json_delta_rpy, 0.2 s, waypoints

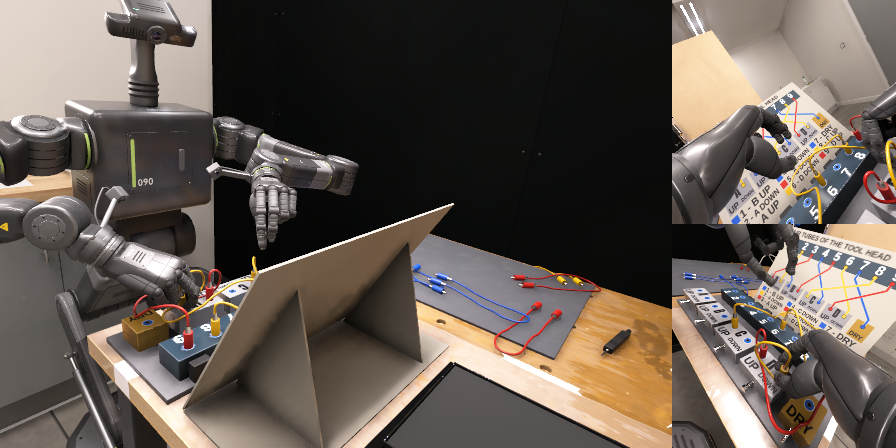R 415 -147 923, -5 44 -90, 87 46 18, 3, tips 17 38 123, 22 53 124, 7 59 125, -10 43 56, -22 42 51. L 490 -29 1035, 51 -40 -76, -66 38 -64, 26, tips 15 -26 125, 24 -67 126, 6 -68 125, -10 -40 66, -21 -39 60. Base. Camera 1001 -469 1292, -59 74 -32, 76 64 8

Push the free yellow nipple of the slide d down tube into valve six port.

{"right": {"position": {"x": 0.8, "y": -2.1, "z": -6.3}, "rotation": {"roll": 2.4, "pitch": 5.8, "yaw": 0.1}, "grip": 0.00, "thumb": {"thumb_x": 1.0, "thumb_y": 20.0, "thumb_z": -8.0}, "index": {"index_x": -1.0, "index_y": -9.0, "index_z": -4.0}, "middle": {"middle_x": -2.0, "middle_y": -13.0, "middle_z": -5.0}, "ring": {"ring_x": -0.4, "ring_y": -0.5, "ring_z": 0.5}, "little": {"little_x": 0.8, "little_y": -1.1, "little_z": 1.4}}, "left": {"position": {"x": -0.2, "y": 0.0, "z": 0.4}, "rotation": {"roll": 0.0, "pitch": 0.5, "yaw": 0.2}, "thumb": {"thumb_x": 0.2, "thumb_y": 0.8, "thumb_z": 0.1}, "index": {"index_x": 0.3, "index_y": -0.6, "index_z": 0.0}, "middle": {"middle_x": 0.1, "middle_y": -0.2, "middle_z": -0.4}, "ring": {"ring_x": -0.1, "ring_y": 0.3, "ring_z": -1.0}, "little": {"little_x": 0.0, "little_y": -1.1, "little_z": -1.2}}, "base": {"forward": -0.2, "left": -0.9, "turn_left": 0.0}}
